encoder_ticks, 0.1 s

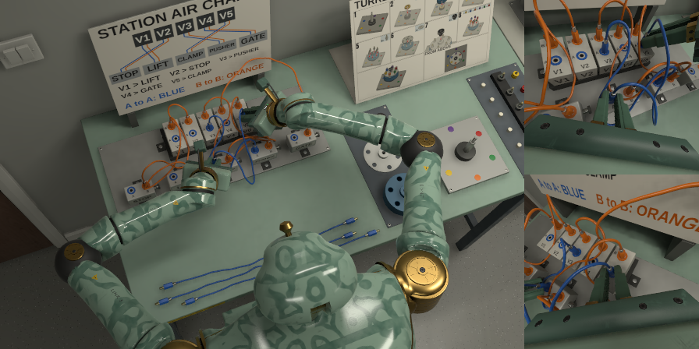R joints 90 36 -88 88 83 -50 31, 660 -101 76, 53 44 -72, 64 -77 0, 12. L joints 92 29 -96 109 60 -68 82, 566 20 63, 59 -35 -73, -51 -86 0, 12. Torso joints 273. Base. Camera -51 175 1461, 36 -17 -92, -36 -93 3
3071,2457,1045,3046,2990,1478,2399,12,3093,2383,953,3284,2728,1279,2983,12,273,0,0,2048

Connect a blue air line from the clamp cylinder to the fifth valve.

3072,2456,1045,3044,2989,1476,2400,0,3094,2381,953,3282,2730,1277,2982,0,274,0,0,2048
